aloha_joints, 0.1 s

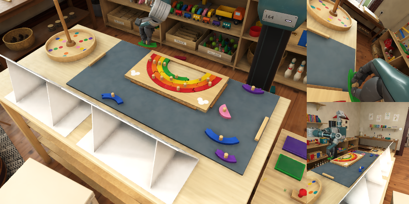R joints 104 91 -109 114 60 -111 131, 356 -504 94, 0 0 -100, -36 -93 0, 6, tips 15 34 124, 24 55 126, 7 56 126, -9 40 63, -21 39 57. Torso joints 581. Base. Camera 1189 148 780, -54 -42 -73, -56 83 -6
[1.808, 1.580, -1.901, 1.986, 1.049, -1.929, 2.278, 0.06, 0.015, 0.034, 0.124, 0.024, 0.055, 0.126, 0.007, 0.056, 0.126, -0.009, 0.040, 0.063, -0.021, 0.039, 0.057, 0.581, 0.000, 0.000, 0.000]

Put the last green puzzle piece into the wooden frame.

[1.774, 1.509, -1.897, 2.141, 1.056, -1.925, 2.329, 0.00, 0.015, 0.038, 0.124, 0.024, 0.052, 0.125, 0.006, 0.055, 0.125, -0.010, 0.040, 0.063, -0.021, 0.039, 0.057, 0.585, 0.000, 0.000, 0.000]
